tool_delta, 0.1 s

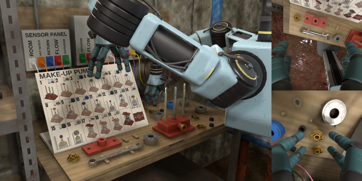R 97 381 1132, 0 100 0, -66 0 -76, 49, tips 19 -33 131, 19 32 131, -19 32 131, -19 -32 131. L -84 157 765, 0 100 0, 65 0 76, 112, tips 19 66 131, 19 -66 131, -19 -66 131, -19 66 131. Base. Camera 464, 0 28 96, 100 0 0

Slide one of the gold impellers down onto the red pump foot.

R499503506500500512501t500500500i500500500m500500500r500500500 L500500500 B500500500
